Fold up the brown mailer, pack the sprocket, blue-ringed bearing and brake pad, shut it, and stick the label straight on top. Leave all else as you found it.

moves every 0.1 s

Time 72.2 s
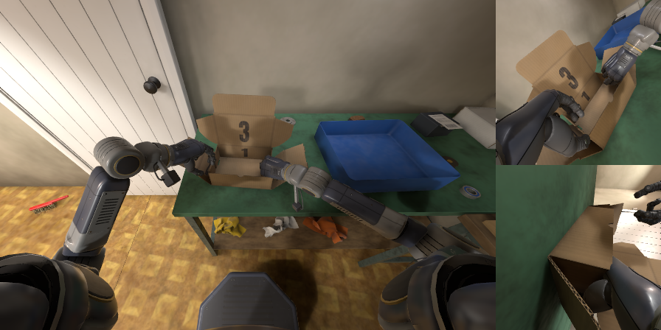C550 R520633355505558582400500507000t516539624i525552625m506551625r490543556l478541551e607604270 L462606331521596519439528426031t515476625i523430626m507430625r490460566l478461559e399616258 E500550

L459491504509524495500
L456495512507519495500
L453498519505515495500e489488505
L451500523504513496500e487483512
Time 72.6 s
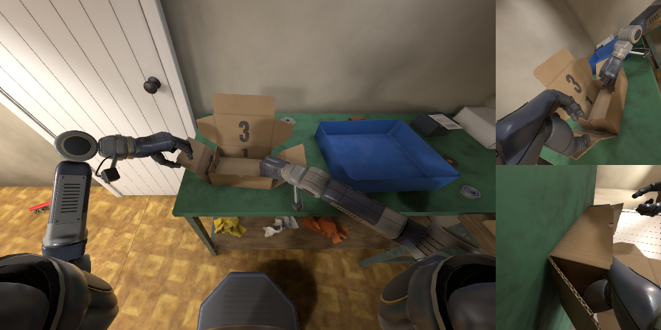C550 R520633355505558582400500507000t516539624i525552625m506551625r490543556l478541551e607604270 L443603335535591521423541451031t515476625i523430626m507430625r490460566l478461559e395614255 E500550

L454505526503511496500e490482517
Rt501524489 L462512527502509496500
L475522526502507496500
L490533525502506496500
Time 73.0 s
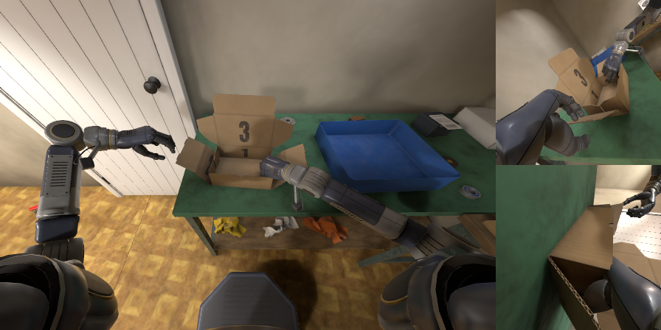C550 R520633355505557582400500507000t516539624i525552625m506551625r490543556l478541551e608604270 L427608347544587519420548464031t515476625i523430626m507430625r490460566l478461559e393608262 E500550

L500534521502504498500
L504526514501502499500
R501503499 L503515507501501499500
L502506502
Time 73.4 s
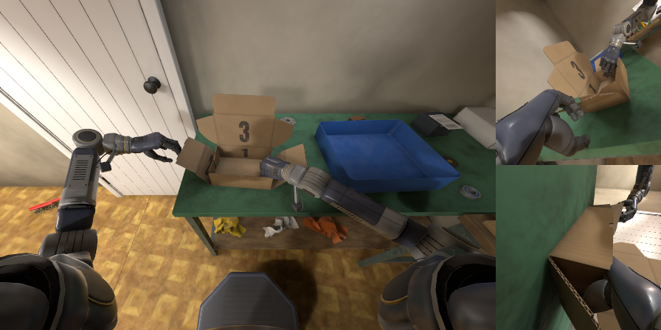C550 R520633355505557582400500507000t516539624i525552625m506551625r490543556l478541551e607604270 L427619353548586519420552469031t515476625i523430626m507430625r490460566l478461559e396609267 E500550

L501500500
hold
hold
L506500500500502500500
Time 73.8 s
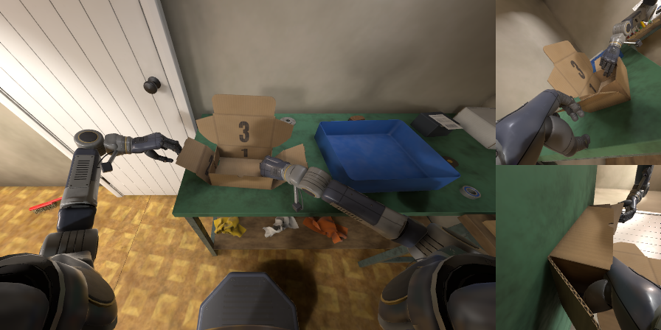C550 R520633355505558582400500507000t516539624i525552625m506551625r490543556l478541551e607604270 L427620354548585519420552469031t515476625i523430626m507430625r490460566l478461559e396609268 E500550

L514499500500504500500
Rt500524489 L525492500500507499500e502496510
L534486500501510498500e503493515
L539484500501513498500
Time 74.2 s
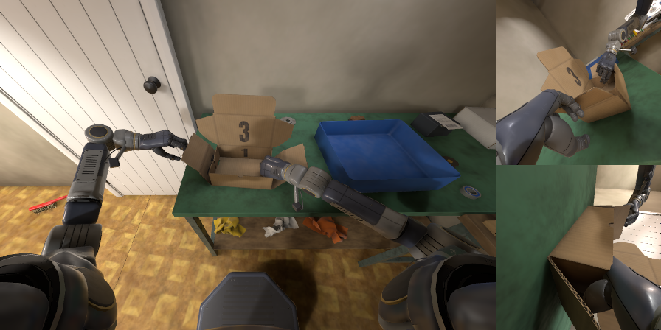C550 R520633355505558582400500507000t516539624i525552625m506551625r490543556l478541551e608604270 L437617354551585514418553477031t515476625i523430626m507430625r490460566l478461559e397608272 E500550

L542484500500516499500
L542489500500517499500
L538495500500515500500
L528499500500511500500m499500501
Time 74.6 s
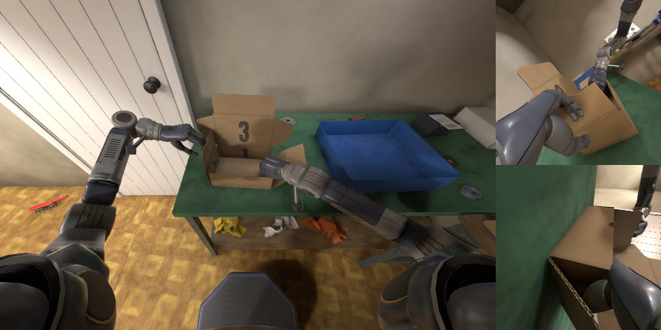C550 R520633355505557582400500507000t516539624i525552625m506551625r490543556l478541551e607604270 L455612354554584501416554497031t515476625i523430626m507431625r490460566l478461559e403603283 E500550

L518501499500507500500m499499501
L509500499
Lm500498500
Li501497500
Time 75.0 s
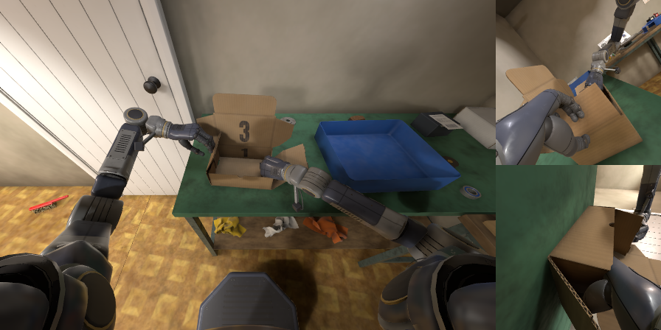C550 R520633355505557582400500507000t516539624i525552625m506550625r490543556l478541551e608604270 L459612354554584498416554502030t515476625i523432625m506431625r490460566l478461559e405602286 E500550

hold
L501501499i501496501
L504504498500501499500
L508507498500502498500e502501502
L512513498500502499500i501496501
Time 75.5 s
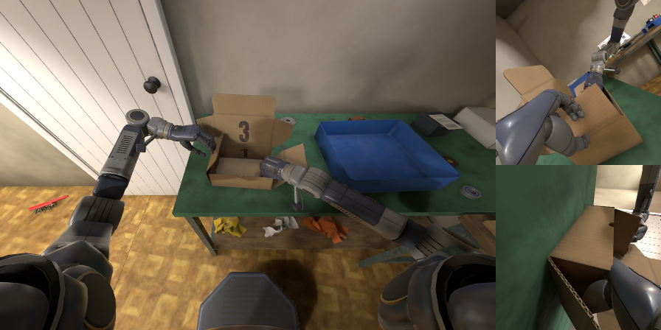C550 R520632355505557582400500507000t516539624i525552625m506551625r490543556l478541551e608604270 L461614354556583497417556504031t515476625i523432625m506429625r490460566l478461559e406603286 E500550

L515518498500502502500i501495501m500501500
L514518498501502509500
L512516498502501516500
L509513498502500521500i500501500m501499501
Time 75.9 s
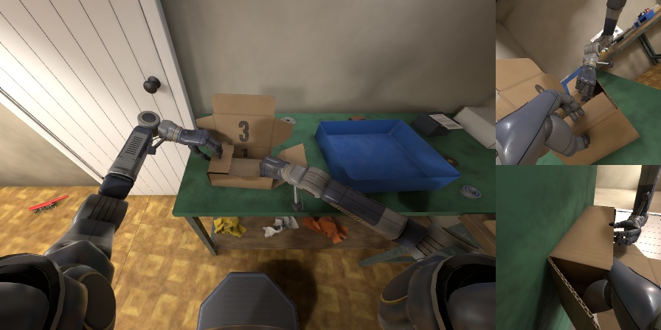C550 R520632355505557582400500507000t516539624i525552625m506551625r490543556l478541551e607604270 L465620354546589497411546506033t515477625i524427626m506429625r490460566l478461559e407603287 E500550

L507511498501500525500i499503499
L507511499502500526500e498481512
L506511499502500524500e500481512
L504509499502500517500
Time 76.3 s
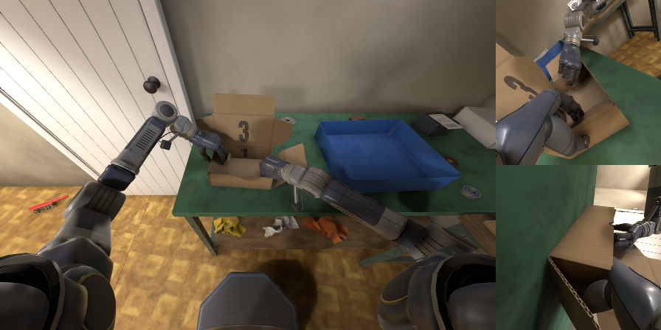C550 R519632355506557582400500507000t516539624i525552625m506551625r490543556l478541551e607604270 L467625354510599499401510507032t515477625i524430625m507429626r490460566l478461559e406596292 E500550

L502506499501500511500m500502499
Rt500523490i497490496 L501503499
Lt500499499m500501500
hold
hold
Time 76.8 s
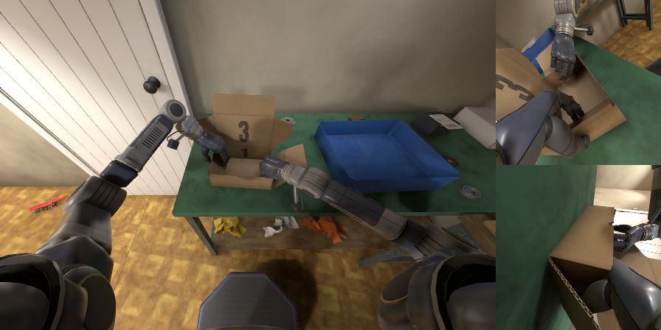C550 R519633355506557582400500507000t515539624i525551625m506550625r490543556l478541551e607604270 L467627353501600500400501507032t515477624i523430625m507430625r490460566l478461559e407594293 E500550

L498500500500500496500t500496499i500501500m499502499
L495500500500500491500t500492499i500503500m499504499r500500498l501500499
L491500500499500484500r500500497l501499498
L490500500498500479500i500504499r500500497
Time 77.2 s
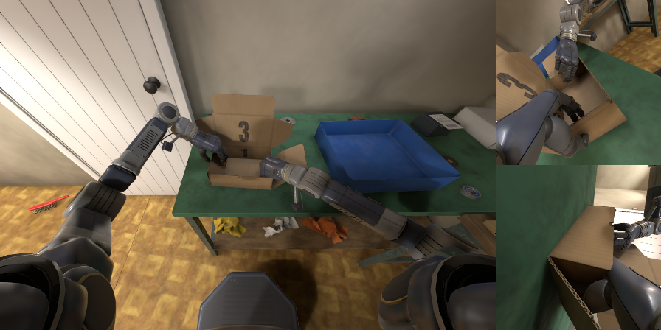C550 R519633354506557582400500507000t515538624i525551625m506550625r490543556l478541551e607604270 L466627354514599499401514507027t515473624i524431625m506431625r490460565l479461558e406598290 E500550

L491501500498500482500t500494499i499505499m500505499r500500497l500500498
L493501500499500488500t501495499i499507498m500507498l500500498
L496500500500500494500t501494499i499506499m500506499r500499498
L498500500500499498500t501494498i500506499m500506498r500499498l500499499
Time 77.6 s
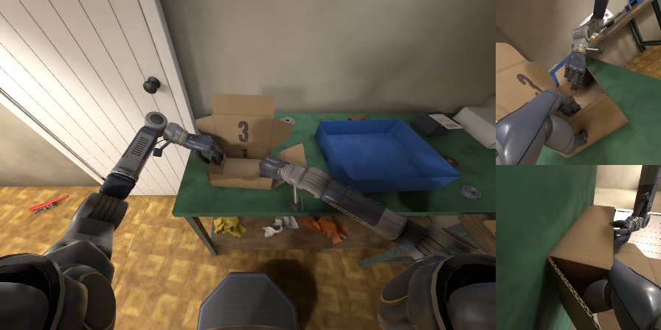C550 R519633354505557582400500507000t515538624i525551625m506550625r490543556l478541551e607604270 L464627354534594498406534507020t516467623i523433625m506433625r490459562l479460556e407603287 E500550

Lt500493498i500506499m500506498l500499499
Lt500492498i499507499m500507498
L499501499500500502500t500492498i499507498m500507498r500500499
Rm499485490 L500504499500500503500t500491497i499507498m500508497l501500499
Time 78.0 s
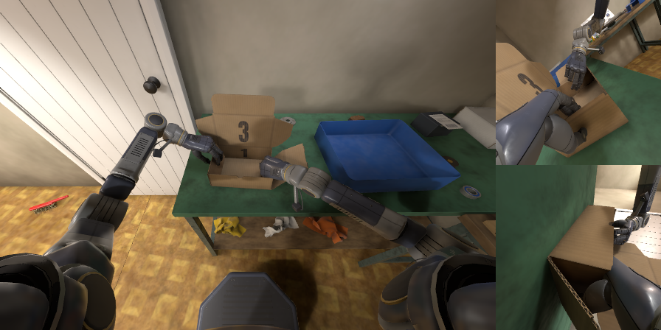C550 R519633354505557582400500507000t515538624i525551625m506550625r490543556l478541551e607604270 L464627354534594498406534506015t516465622i523435625m506435625r490459560l478459555e407603287 E500550

L500508499500500505500t501490497i499508498m499509497
L500511499500500508500t501489496i499508498r500500499e498495503
L500512499500500509500t501488496i499509498m499509497l500500499
L500513499500500510500t501486496m500509497r500500499
